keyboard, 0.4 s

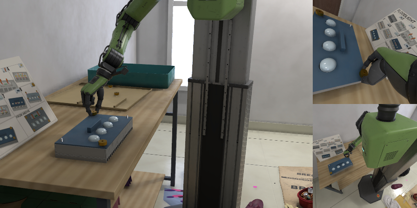R -238 394 1216, -1 100 0, -75 -1 -66, 9, tips 9 31 125, 20 65 126, 7 45 69, -10 42 62. Base. Camera 461, 0 28 96, 100 -2 0

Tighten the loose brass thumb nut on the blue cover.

> z4 thumb -2 -13 3 index -3 14 3
